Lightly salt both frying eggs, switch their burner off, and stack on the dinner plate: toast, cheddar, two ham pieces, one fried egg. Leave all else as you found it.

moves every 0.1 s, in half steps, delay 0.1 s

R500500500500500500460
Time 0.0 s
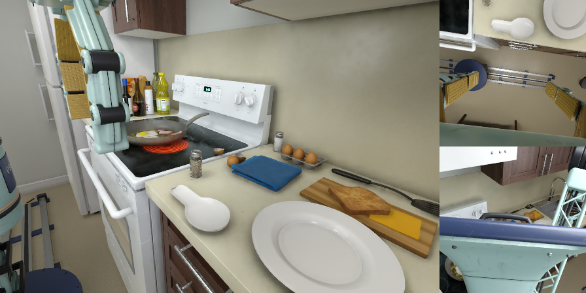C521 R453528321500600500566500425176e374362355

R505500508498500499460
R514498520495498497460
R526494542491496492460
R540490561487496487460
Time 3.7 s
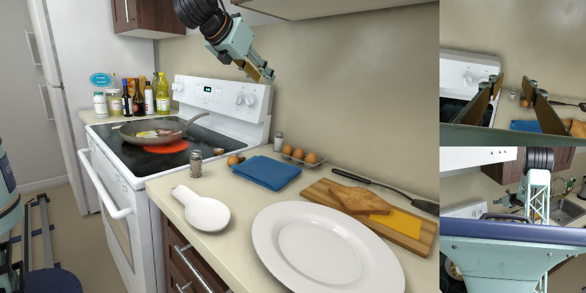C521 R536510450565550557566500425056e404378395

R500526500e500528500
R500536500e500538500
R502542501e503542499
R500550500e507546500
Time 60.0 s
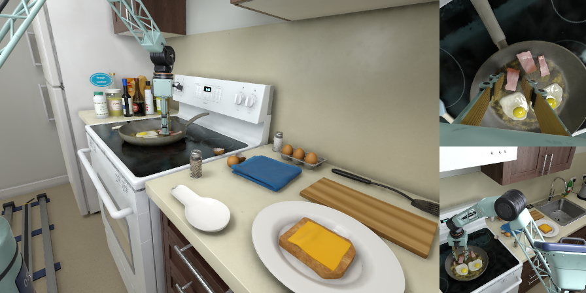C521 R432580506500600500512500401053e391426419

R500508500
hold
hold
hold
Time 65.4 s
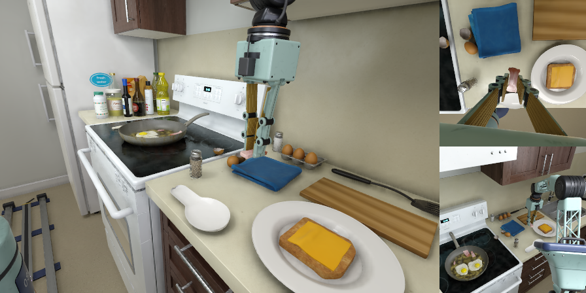C521 R523550371499600501554502416024e422411347

R558534418497492498500
R558538418498492496500
R557540417498494496500
R557542417497494498500
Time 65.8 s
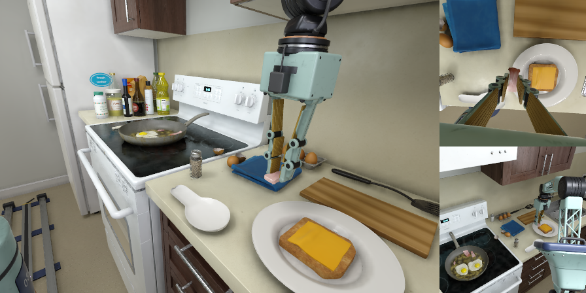C521 R536557353499600502559502419024e434417340

R556544419497492498500
R553544424496492495500
R546542432496494495500
R539542447497494498500
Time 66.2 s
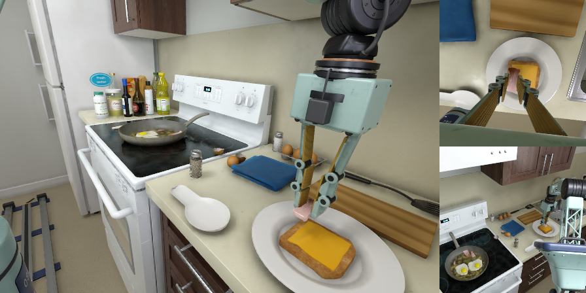C521 R548566336499600501563502423024e445424333

R530540457
R520534475498498496500
R510528487
R504520498
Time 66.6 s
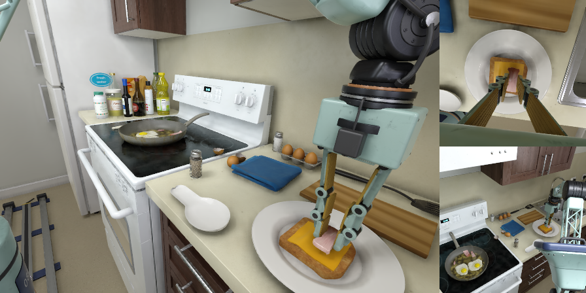C521 R554574326499600501566502425024e453430328

R502514501498500499523
hold
hold
hold
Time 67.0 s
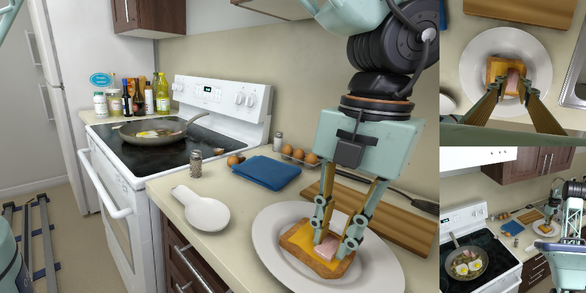C521 R555577326499600500566501425035e454431328

hold
hold
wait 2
R498492503
R496482507
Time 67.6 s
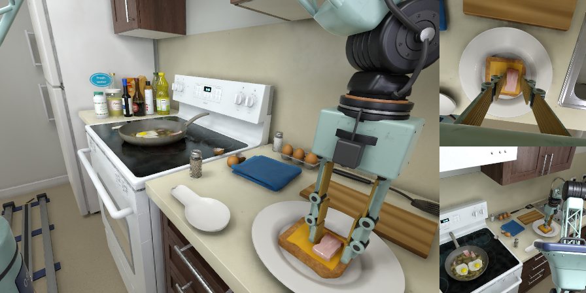C521 R555577326500600500566500425047e454431328

R487470518
R480464530
R470454545
R462448556500498500500
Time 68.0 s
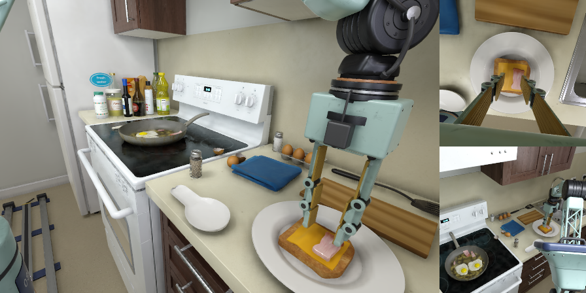C521 R551570331500600500566500425047e450428330

R450446572
R442448584502500501527
R439456594501500503500
R436462595501498503500
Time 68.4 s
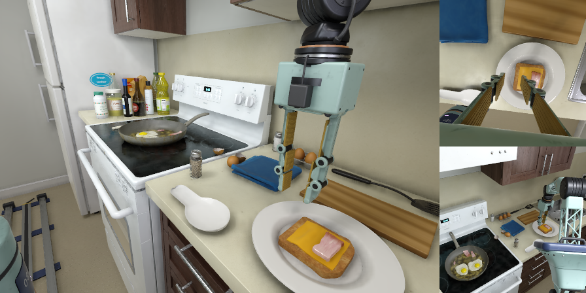C521 R540558347501600500566499425051e437419337

R434470598
R430476600
R433484604
R431488603502498504500
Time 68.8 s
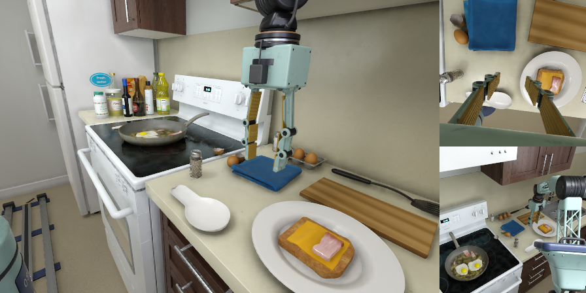C521 R525552369502600499567498426074e424412346

R429490602
R431494603
R431498603
R433500604504498505500
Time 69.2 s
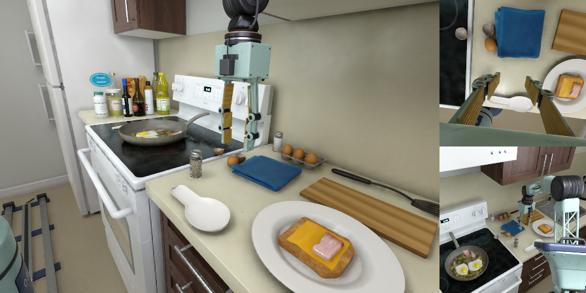C521 R510550391502600498567498426074e414408354

R430500605
R431500603
R430500605
R432502606503498502500
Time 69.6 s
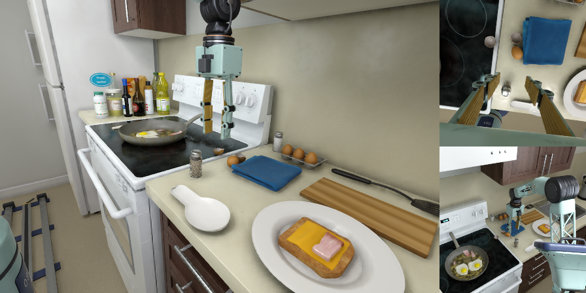C521 R495550414501600498568498427074e406407362

R430502605
R430502605
R433502604
R433504604505498503500
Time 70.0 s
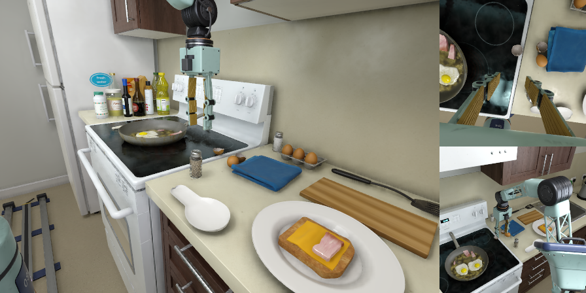C521 R479550436502600498568497427074e400407371

R431508603
R431510603
R433518604504498505500
R434524603
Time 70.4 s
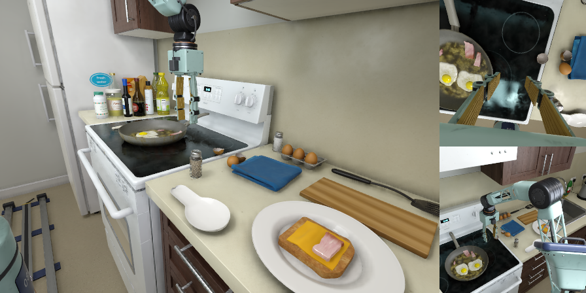C521 R464552459502600498569498428074e396408381

R434532603
R434534598
R440538592
R446536582503498502500
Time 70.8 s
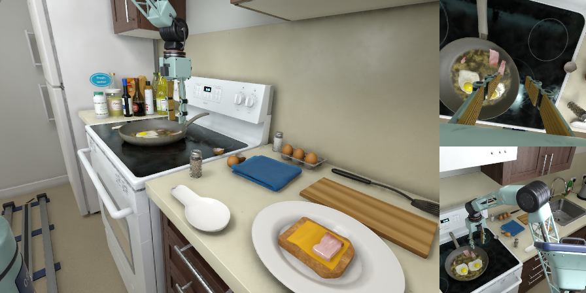C521 R450558480501600498569498428074e393413395

R455530567
R465524554
R477516538
R486512524
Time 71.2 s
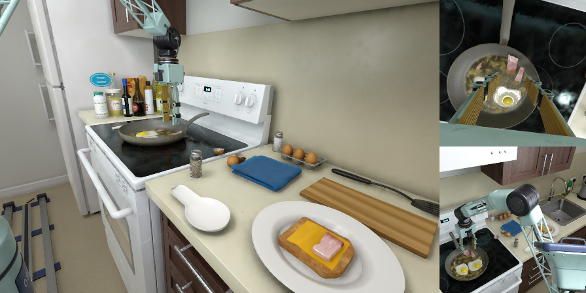C521 R440564493501600498570498429074e392418405

R494506510
R500502504
hold
hold
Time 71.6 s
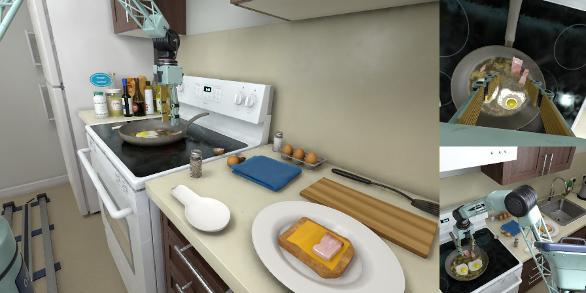C521 R439565496500600499570499429074e391419407

R492512498502500501469
R486524496
R478538494500502500500
R475548492500504500500
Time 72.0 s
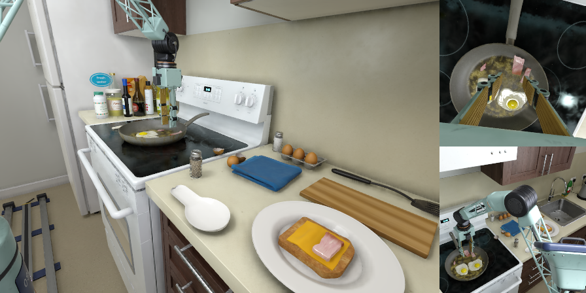C521 R437569495500600500570500429053e391419408

R480548495
R489540496
R495528497
R501520498
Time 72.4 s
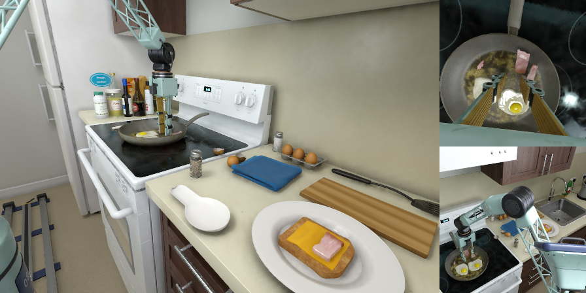C521 R433578494500600500569500427043e391421411

R512510488
R522502478500502500500
R521498480
R516500493
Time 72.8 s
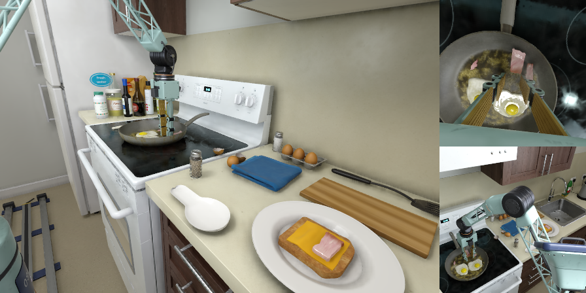C521 R436580491500600500568500427043e393421411

R517502510
R524500526
R529500534
R531500530500500500494
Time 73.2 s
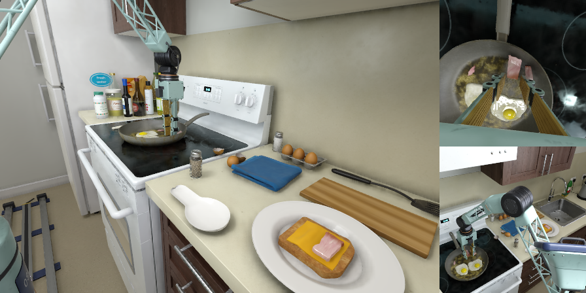C521 R441580494500600500568500427043e395423412

R519504519
R508506507
R500504500
hold
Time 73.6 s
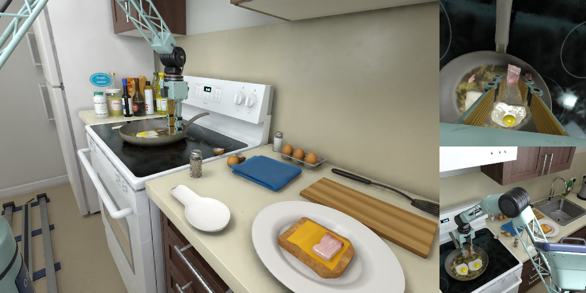C521 R444581498499600500568500427037e398426415

hold
R500502500500500500487
hold
hold
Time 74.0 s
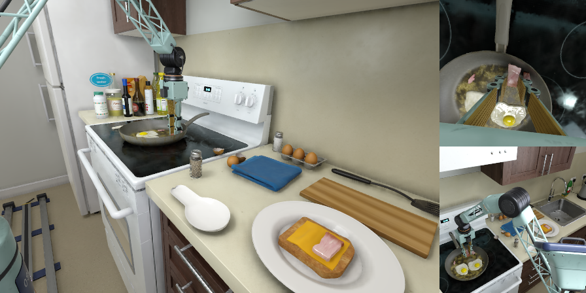C521 R444581498500600500568500427025e398426415

hold
R498500499
R501492498
R501482498
R502466497
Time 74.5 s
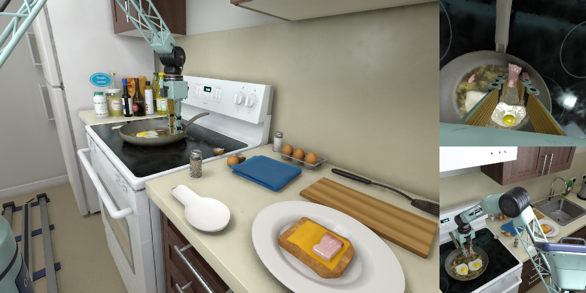C521 R444580497500600500568500427025e398425415

R503454495
R506450494
R505452496
R504462498
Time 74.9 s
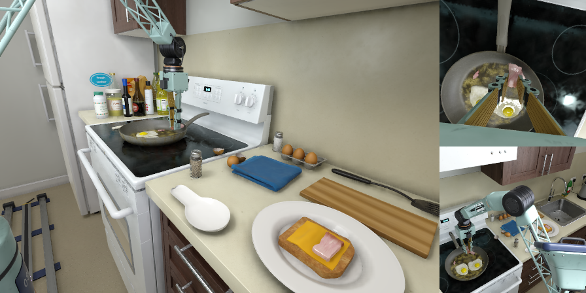C521 R445570496500600500568500427025e396422410

R502476497
R503492499
hold
hold
